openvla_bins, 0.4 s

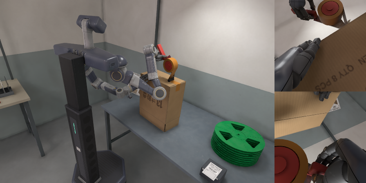R 208 -268 1342, 87 -10 49, -47 17 87, 17, tips 15 28 125, 21 59 124, 4 61 125, -12 62 122, -27 62 109. L 80 -42 1468, 83 18 53, -37 88 29, 30, tips 55 -104 74, 27 -144 97, 5 -153 102, -17 -144 97, -40 -122 86. Base. Camera 996, 2 -89 -46

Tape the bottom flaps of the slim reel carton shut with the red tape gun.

128 127 129 128 128 128 4 128 128 128 128 130 129 128 128 128 128 128 128 128 128 128 128 128 128 128 128 128 77 128 128 128 128 128 128 128 128 128 128 128 128 128 128 127 128 128 128
